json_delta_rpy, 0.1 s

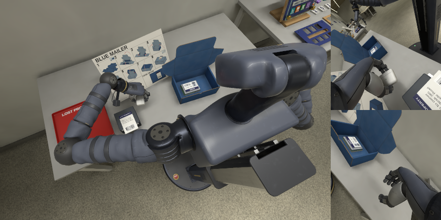R 278 -420 167, 0 0 -100, 94 34 0, 38, tips 15 20 124, 21 73 125, 4 73 125, -12 74 122, -27 76 109. L 383 235 135, 0 1 -100, 23 97 1, 41, tips 15 -18 124, 23 -74 125, 6 -74 125, -10 -43 56, -22 -42 51. Base. Camera -13 254 880, 35 -15 -92, -41 -91 -1

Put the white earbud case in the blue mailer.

{"right": {"grip": 0.40}, "left": {"position": {"x": 2.0, "y": -25.9, "z": 0.1}, "rotation": {"roll": 0.0, "pitch": 0.0, "yaw": 0.5}, "grip": 0.28}}
